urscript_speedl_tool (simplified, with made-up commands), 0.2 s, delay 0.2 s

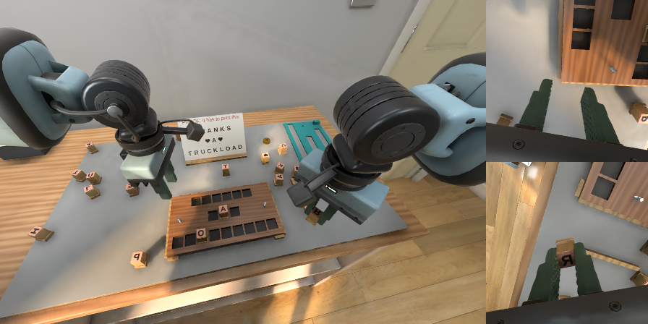R 142 314 159, 0 100 0, -70 0 72, 17. L -164 320 227, 0 100 -1, 2 -1 -100, 34. Base. Head 0 47. Camera 1223, 0 73 68, 100 0 0

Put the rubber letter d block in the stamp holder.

right: speedl(in_tool([0.096, 0.026, 0.001, -0.01, -0.02, 2.03]), a=5)
right: rq_move(255)
left: speedl(in_tool([-0.093, -0.213, -0.001, 0.02, 0.02, 0.37]), a=5)
left: rq_move(175)
set_base([0.000, 0.000, 0.00])
set_head([0.00, 0.00])
